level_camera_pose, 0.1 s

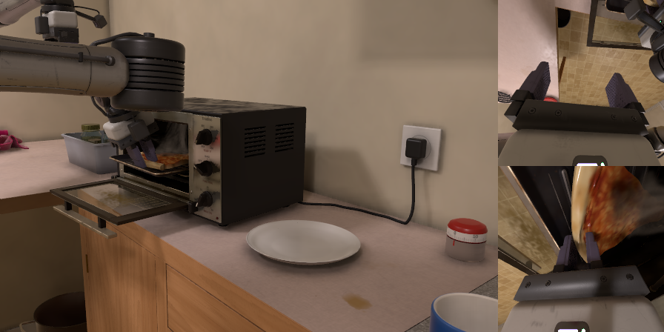R -227 197 980, 30 92 24, 72 -38 57, 19. L -422 -10 1054, 0 100 0, 61 0 -79, 94. Camera 314, 0 21 98, 100 -1 0
R443549495530592524572462557019 L394497514500600500561500421094

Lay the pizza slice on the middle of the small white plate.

R443550495530592524572462557015
